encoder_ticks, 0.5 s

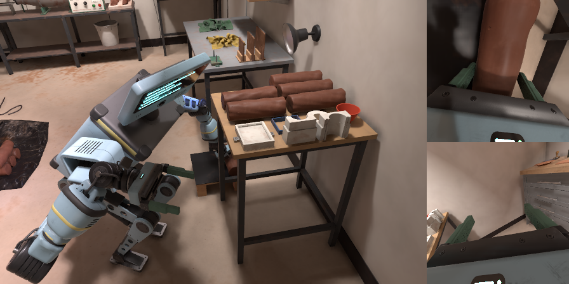R joints 50 80 40 138 59 -61 -132, 532 -384 948, 99 8 -8, 8 -100 -4, 110. L joints 62 61 -91 54 -7 -21 38, 333 689 165, 29 46 -84, 75 44 50, 90. Torso joints 87. Base. Camera 807 -878 1507, -28 75 -59, 94 32 -4
2614,2963,2499,3621,2720,1351,541,110,2758,2739,1013,2664,1967,1807,2480,90,87,0,0,2048

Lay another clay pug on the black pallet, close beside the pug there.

2615,2963,2499,3621,2721,1350,541,110,2751,2846,1016,2862,1974,1720,2463,89,87,0,0,2048
